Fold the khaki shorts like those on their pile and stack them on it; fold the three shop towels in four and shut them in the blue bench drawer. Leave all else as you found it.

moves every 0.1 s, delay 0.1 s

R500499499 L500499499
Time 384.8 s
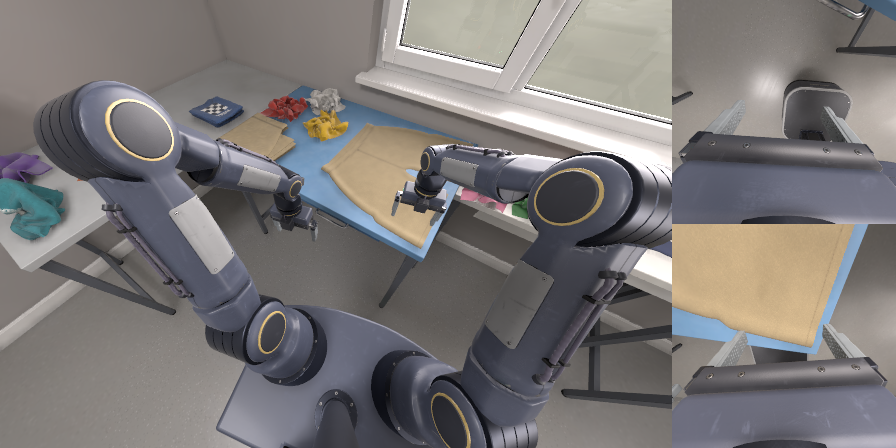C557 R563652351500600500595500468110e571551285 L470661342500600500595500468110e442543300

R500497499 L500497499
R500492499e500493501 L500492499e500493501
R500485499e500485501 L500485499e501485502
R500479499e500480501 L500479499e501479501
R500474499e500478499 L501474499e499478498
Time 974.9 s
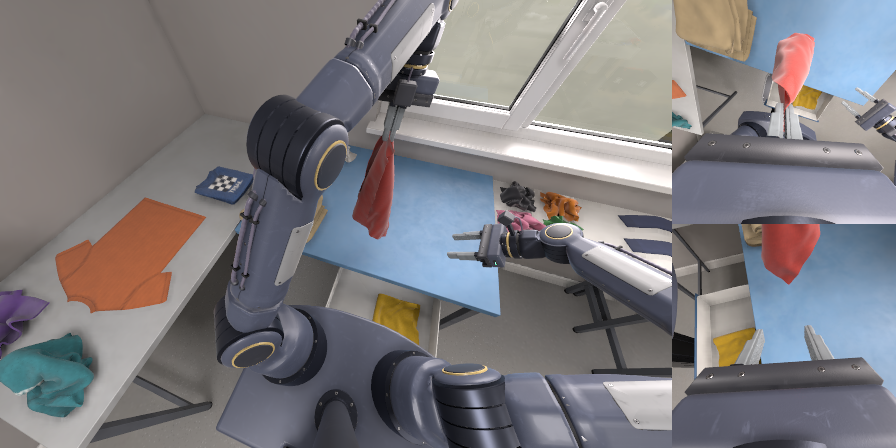C557 R587653327437569535548500588058e628575238 L530583356490599490599508489002e490547302

hold
hold
hold
hold
hold
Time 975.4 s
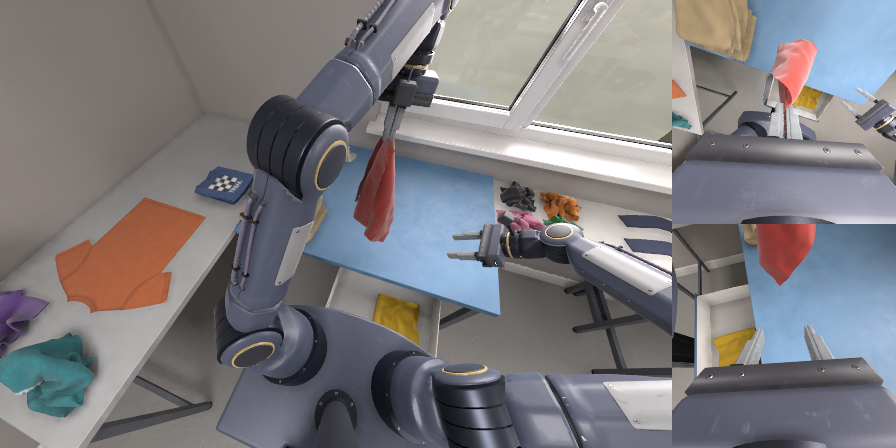C557 R587653327437569535548500588058e628575238 L530583356490599490599508489002e490547302

hold
hold
hold
hold
hold
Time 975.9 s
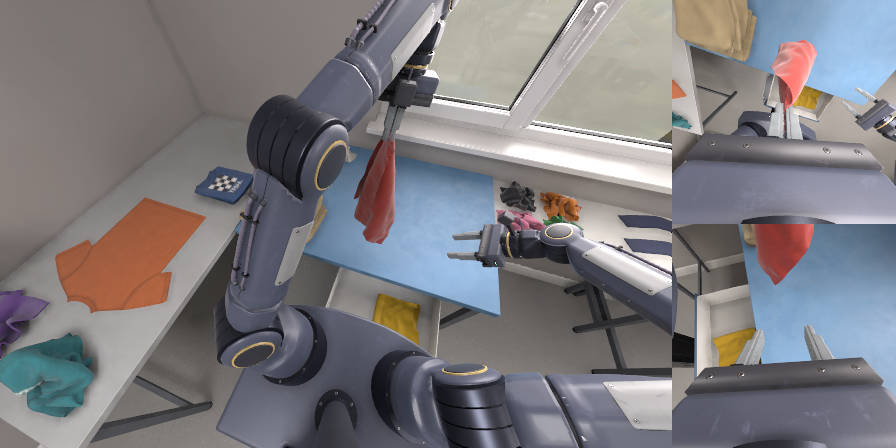C557 R587653327437569535548500588058e628575238 L530583356490599490599508489002e490547302

hold
hold
hold
hold
hold
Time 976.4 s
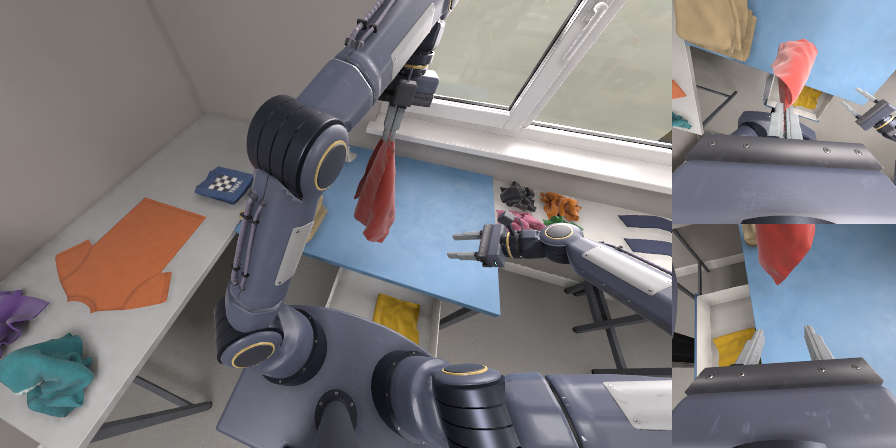C557 R587653327437569535548500588058e628575238 L530583356490599490599508489002e490547302

hold
hold
hold
hold
hold
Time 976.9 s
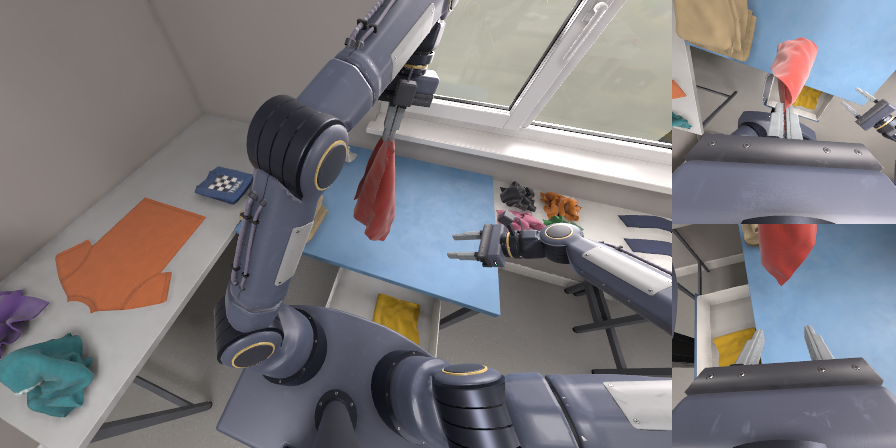C557 R587653327437569535548500588058e628575238 L530583356490599490599508489002e490547302

hold
hold
hold
hold
hold
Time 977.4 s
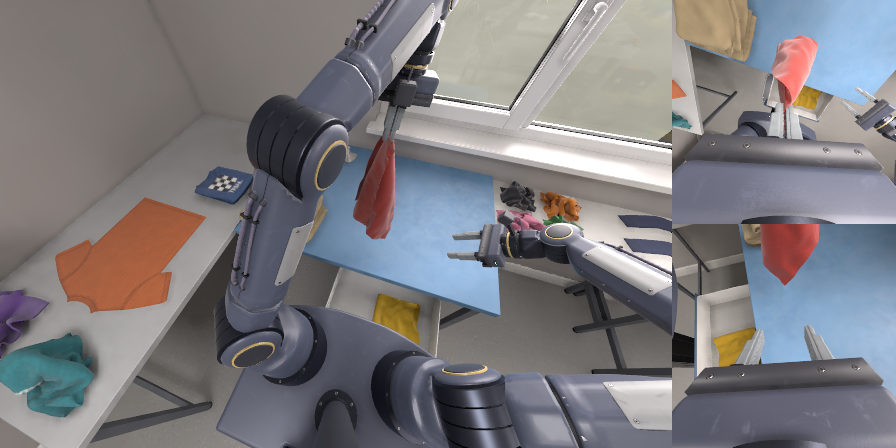C557 R587653327437569535548500588058e628575238 L530583356490599490599508489002e490547302

hold
hold
R496498499501501501500 L499500500500496499500
R494498499501501502500 L499500500500493499500
R494498499502501503500 L499500501500492499500
R494498499502501503500 L500500501500492498500
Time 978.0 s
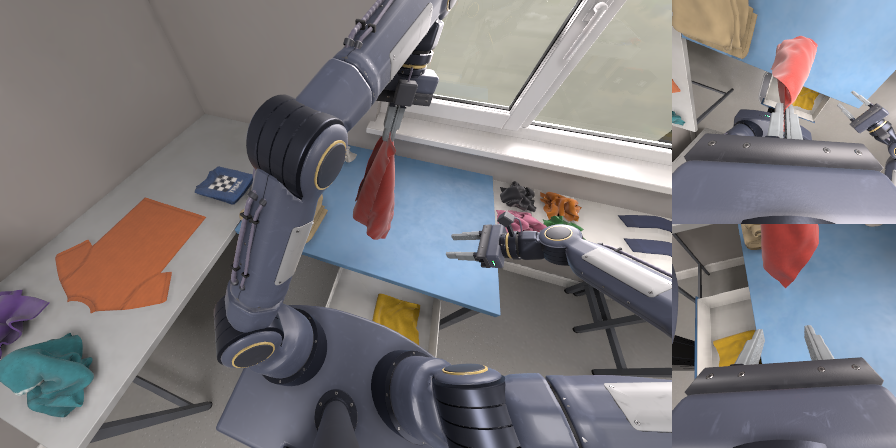C557 R586653327436568536549500587058e629575237 L530583356492599489600508495002e490547302

R494497499502502503500 L500500500500492498500
R493497499502502503500 L499500500501492498500
R493498499502501503500 L499500500501492499500
R493498499501501503500 L500500500500492499500
R494498499501502503500 L500500501500492498500
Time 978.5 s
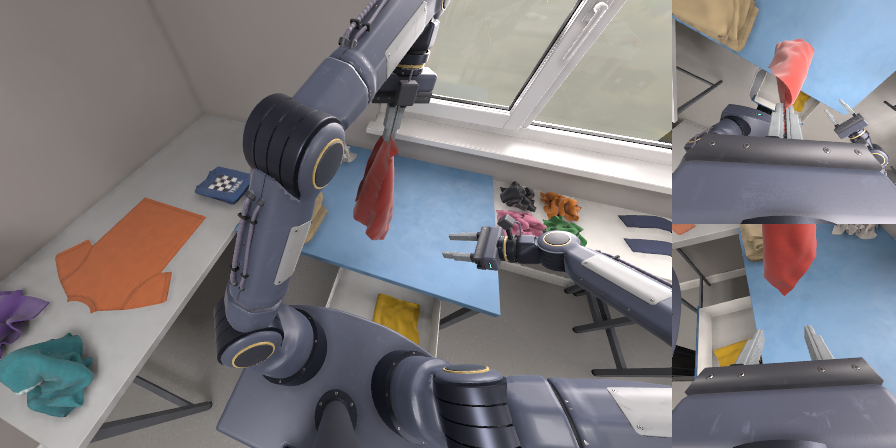C557 R583652327433562540552500586058e630578235 L531583357496599489599505511002e490547302

R494498499502502502500 L499500501500492498500
R494497499502501502500 L499499501500493498500
R494497499502501503500 L500500501501493498500
R494498499502502503500 L500500501501492499500
R494498498502502503500 L499500500501492499500
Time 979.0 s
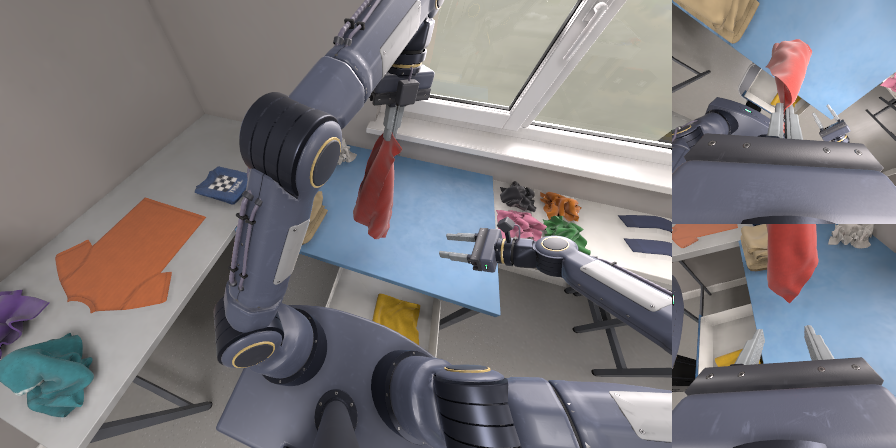C557 R580651326431557545554500584058e631580232 L532584358501599489597502525002e489546301

R493498499502501503500 L499500500500492498500
R494498499502501503500 L499500500500492498500
R494498499502502503500 L500500501501492499500
R494498499502502502500 L500500501501492499500
R493497499502501502500 L499500500501492498500
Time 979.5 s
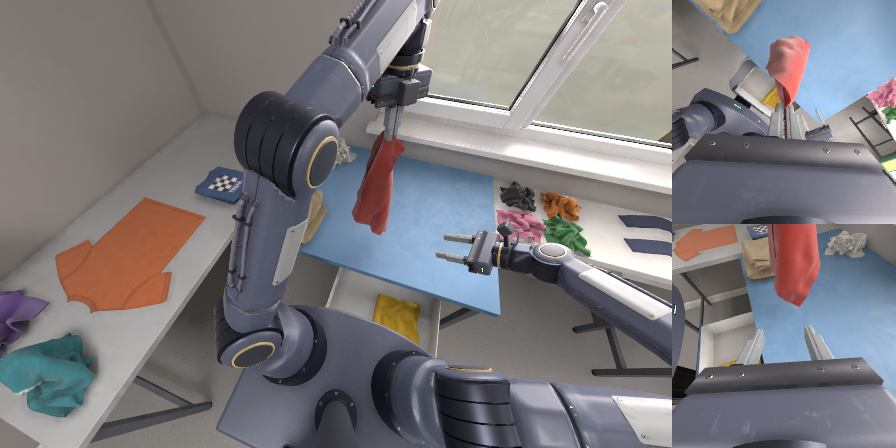C557 R577650326430552548557500582058e633583230 L532584359505599491592500539002e488546301

R493497499502501503500 L499500500501492498500
R494498499502502503500 L500499501501492499500
R494498499502502503500 L500500501500492499500
R494498498502501502500 L500500500500492499500
R494498499502501502500 L499500500501492498500
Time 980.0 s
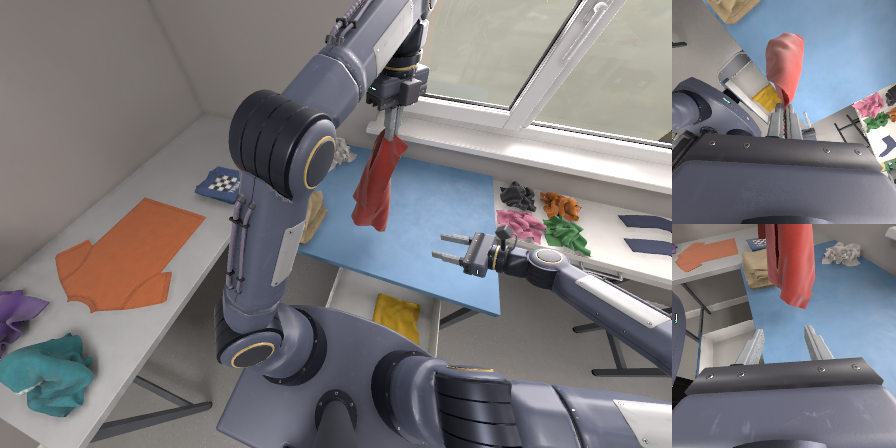C557 R575650326428547552559500581058e634587228 L533584359508599492585497553002e487545299

R494498499502502503500 L499500500502492498500
R493498499502502503497 L499500501501492499500
R494498499502501502500 L500500501501493499500
R494498499502501502500 L500500501501493499500
R493497498503502503500 L499500500501492499500
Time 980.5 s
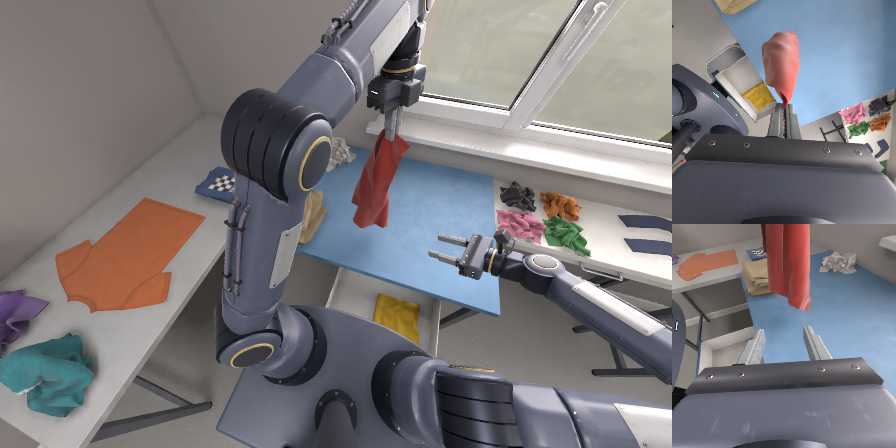C557 R572649326428541555561500579055e635591226 L534585360511599496577494564002e486544298

R493497498503502503500 L499500500501492499500
R494498499502501503500 L499500500501492499500
R494498500502501502500 L500500501501492499500
R494498499502502502500 L500500501501492499500
R493498498502502503500 L499500501501492499500
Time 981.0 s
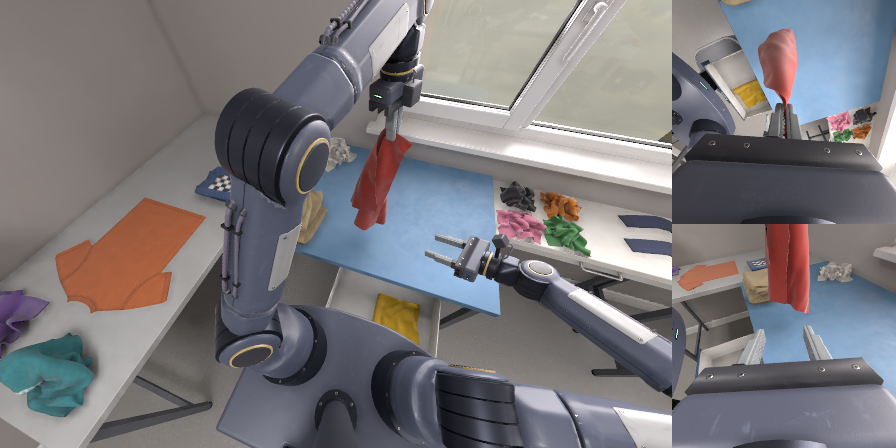C557 R569648326428536559563500578055e637596224 L534585361513599499567492574002e486543296

R494498499502501503500 L499499501502492499500
R494498499502501502500 L500499500502492499500
hold
L498500500
R499499500
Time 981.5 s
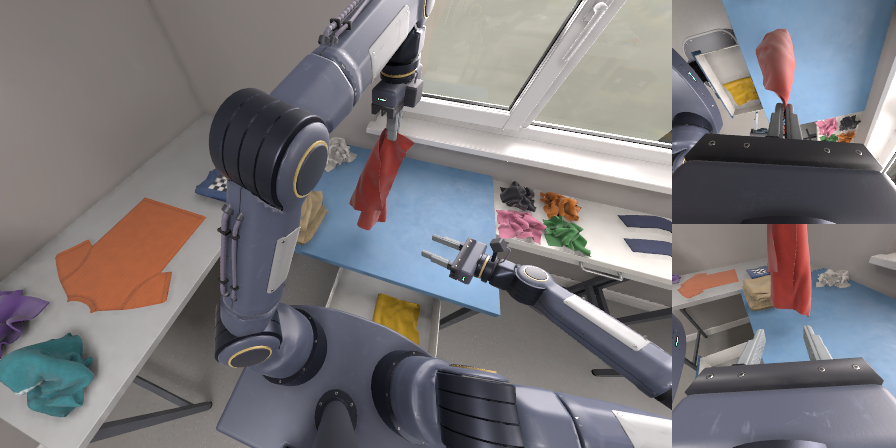C557 R567648325428531561565500576055e637600222 L534585361514599503558490581002e485542294

hold
hold
hold
hold
hold
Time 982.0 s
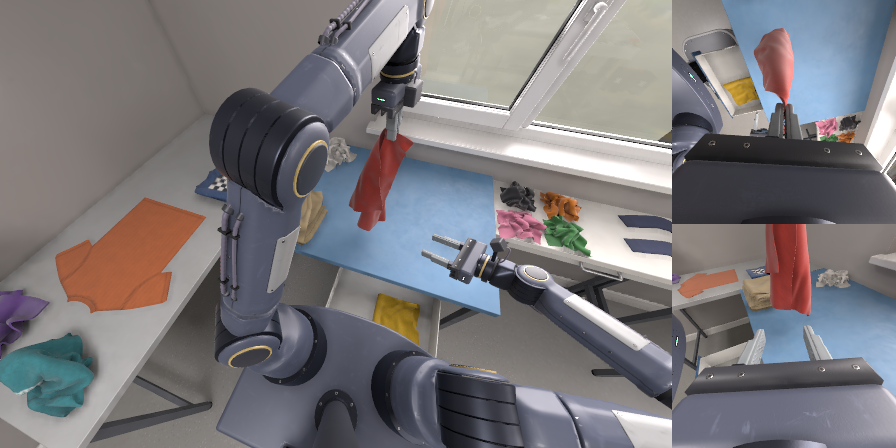C557 R567648325428531561565500576055e637600222 L534585361514599502558490580002e485542294

hold
hold
hold
hold
hold
hold
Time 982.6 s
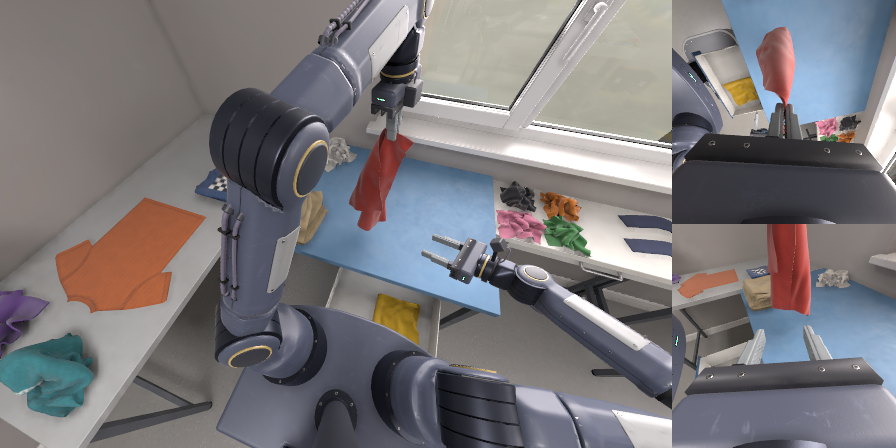C557 R567648325428532561565500576055e637600222 L534585361514599502559490580002e485542294

hold
hold
hold
hold
hold
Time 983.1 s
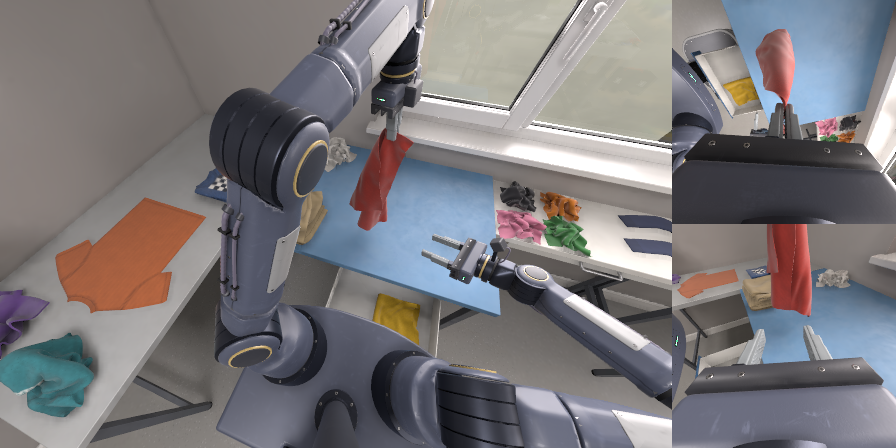C557 R567648325428532561565500576055e637600222 L534585361514599502559490580002e485542294

hold
hold
hold
hold
hold
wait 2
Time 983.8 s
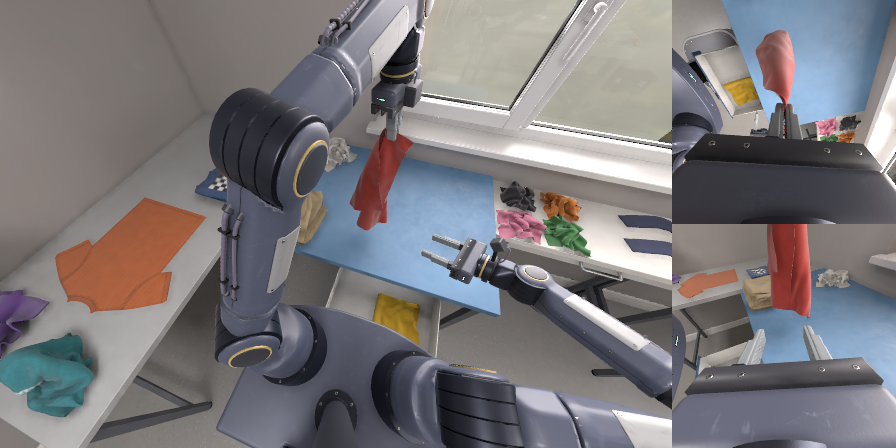C557 R567648325428532561565500576055e637600222 L534585361514599502559490580002e485542294

hold
hold
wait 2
R488492506501498501495
R477484514502497502490
R473481517501496502500
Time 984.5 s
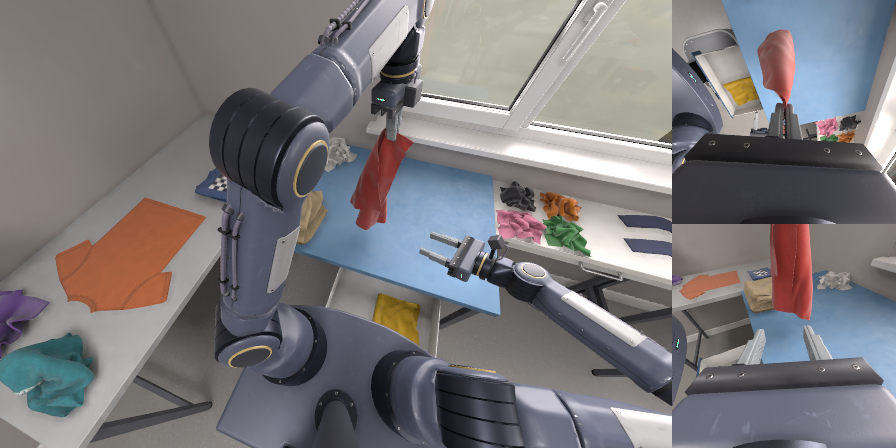C557 R564646327426530560563500577055e638600224 L534585361514599502559490580002e485542295

R474482516501496501492
R476484514501497501500
R477486513501497501494
R478488513501497501500
R479490513501498501495
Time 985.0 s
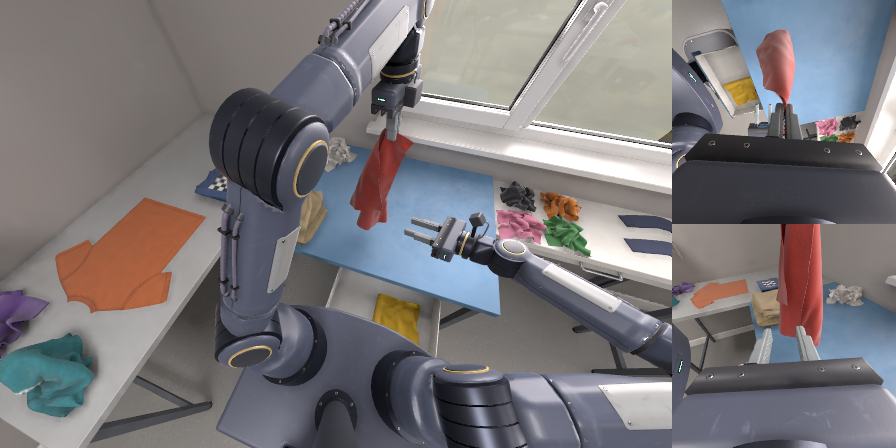C557 R550637337421527555558500582034e638598242 L534585361514599502558490580002e485542294

R480493512501499501500
R481495511
R483497511
R484499510
R484500510
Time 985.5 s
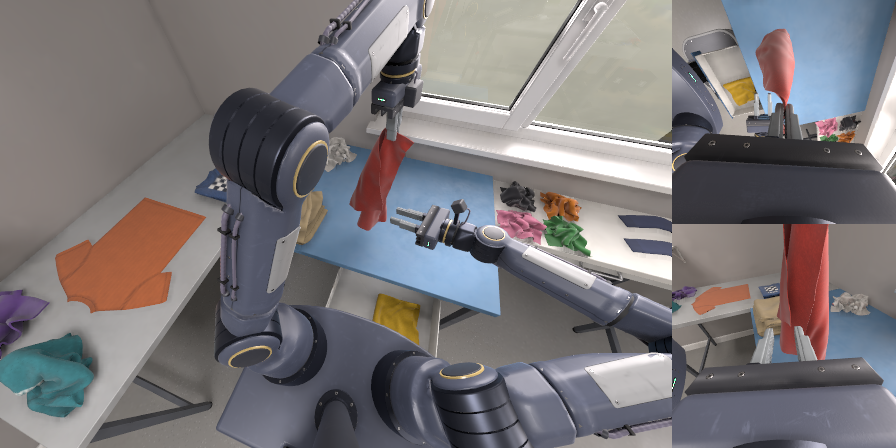C557 R542635343420526555557500582029e636598251 L534585361514599502558490580002e485542294

R484501509500500500497
R485501509
R486502509
R487503508
R488505507
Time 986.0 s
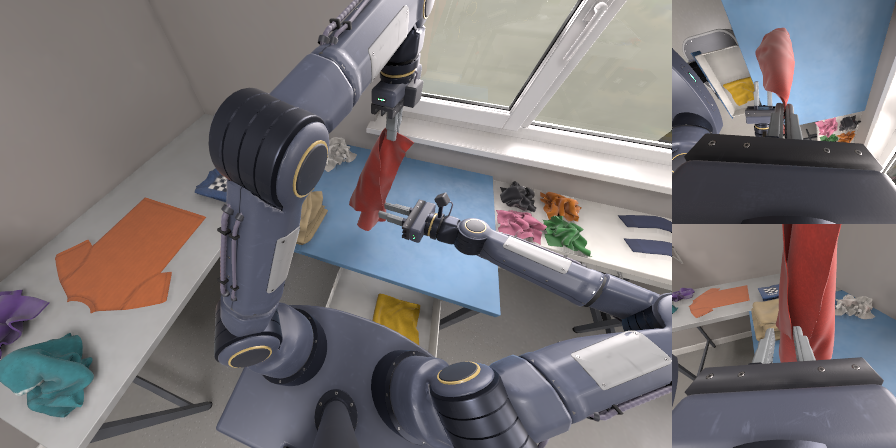C557 R534636348420526555557500582026e634600263 L534585361514599502558490580002e485542294

R489506507
R490507506
R493505503
R498501501500500499497
R499499499
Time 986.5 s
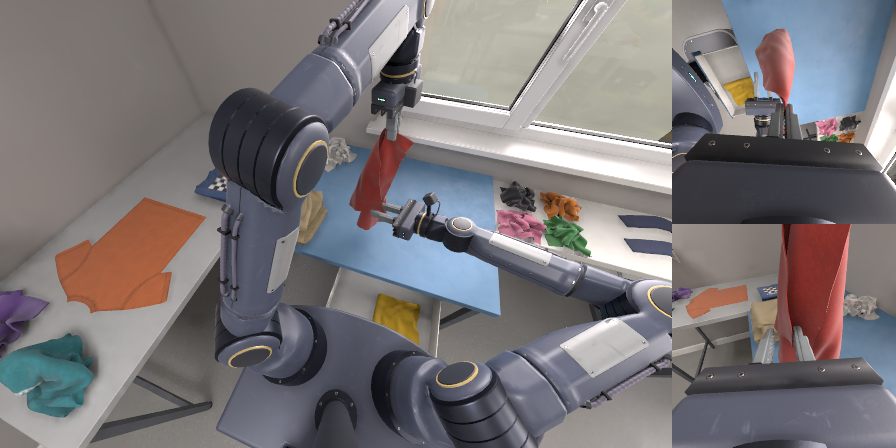C557 R530639351420526555557500582026e632603268 L534585361514599502558490580002e485542294

R499499499500500500500
hold
hold
hold
hold
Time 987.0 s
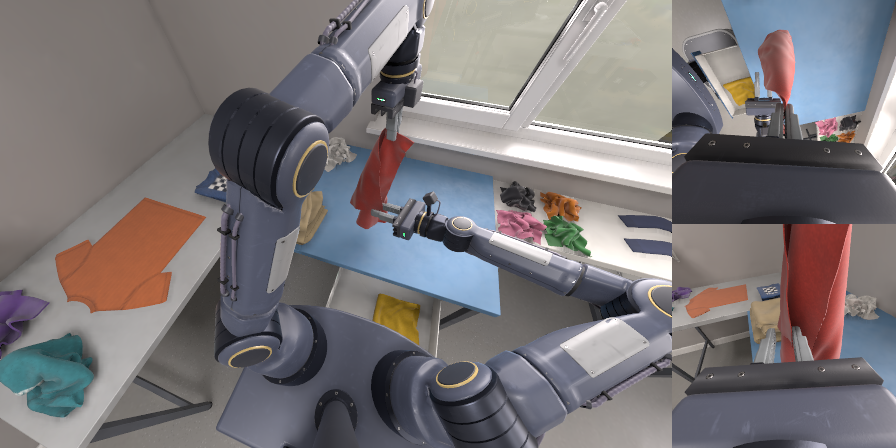C557 R530639351420526555557500582023e632603268 L534585361514599502558490580002e485542294

hold
hold
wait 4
R499500499500500500492
R499500499500500500485
hold
